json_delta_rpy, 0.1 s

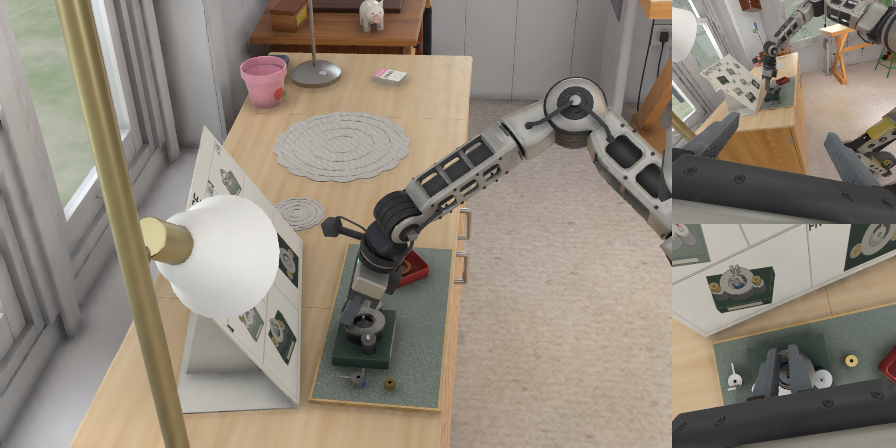R 563 -359 74, 40 -5 -92, -12 -99 0, 13. L 425 202 253, 5 -96 -27, -90 7 -44, 110. Base. Camera 487 714 1015, 7 -81 -58, -100 -4 -5

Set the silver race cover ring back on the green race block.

{"right": {"position": {"x": 0.3, "y": 0.2, "z": -0.6}, "rotation": {"roll": -0.4, "pitch": 0.2, "yaw": 0.0}, "grip": 0.24}}
